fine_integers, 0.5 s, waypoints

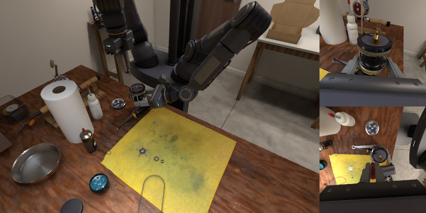R 449 73 241, -2 8 -100, -99 -14 1, 11. L 412 99 72, 30 -89 -34, -95 -32 0, 69. Base. Camera 863 514 594, -60 -41 -69, -56 83 0
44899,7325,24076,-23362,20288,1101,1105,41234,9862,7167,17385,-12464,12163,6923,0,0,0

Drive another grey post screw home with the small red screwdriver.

44554,7454,23919,-7720,30433,1305,0,41232,9909,7322,17319,-12447,12256,5936,2,-1,1
